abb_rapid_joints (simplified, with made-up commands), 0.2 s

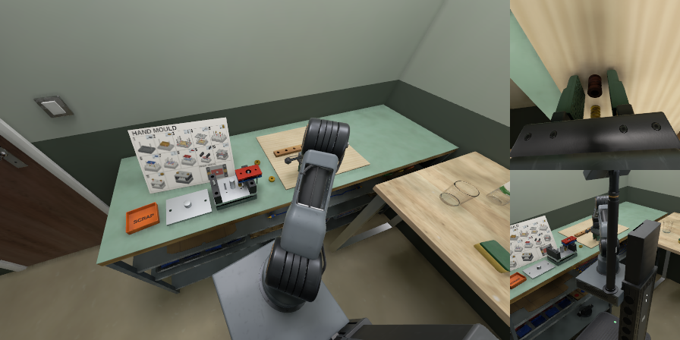R joints 47 45 90 0 46 -128, 410 -369 30, 0 1 -100, 99 -16 0, 34. Torso joints 529. Base. Head -28 48. Camera 10 129 695, 59 -31 -74, -47 -88 0
MoveAbsJ [46.6,44.8,90.0,0.4,45.5,-127.8], v10, fine, tool0;
g_MoveTo 33.5;
Set_torso [529.2];
Set_base [0.0,0.0,0.0];
Set_head [-28.0,47.9];

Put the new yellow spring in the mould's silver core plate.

MoveAbsJ [46.7,43.7,90.0,0.3,46.6,-127.9], v30, fine, tool0;
